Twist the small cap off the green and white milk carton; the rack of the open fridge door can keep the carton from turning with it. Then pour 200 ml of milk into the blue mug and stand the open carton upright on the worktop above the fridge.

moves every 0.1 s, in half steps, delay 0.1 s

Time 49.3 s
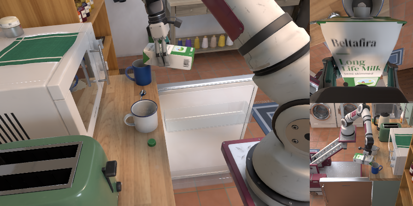C538 R507598444520598494527500596087e512504368

hold
hold
hold
hold
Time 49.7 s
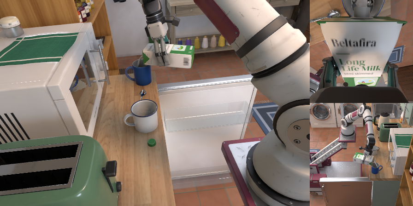C538 R507598444522597494527500596087e510505368

hold
R502492498
hold
hold
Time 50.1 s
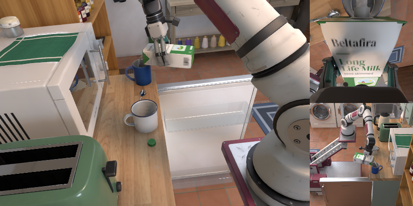C538 R507598444522597494527500596087e510505368

hold
hold
hold
hold
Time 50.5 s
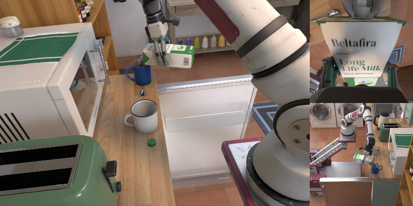C538 R507598444522597494527500596087e510505368

hold
hold
hold
hold
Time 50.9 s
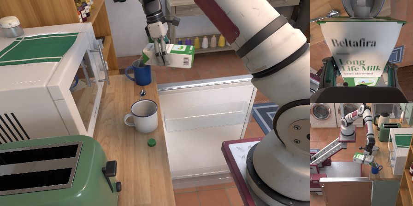C538 R507598444522597494527500596087e510505368

hold
hold
hold
hold
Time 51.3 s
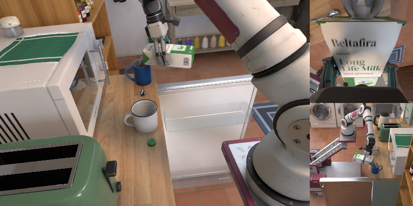C538 R507598444522597494527500596087e510505368

hold
hold
hold
hold
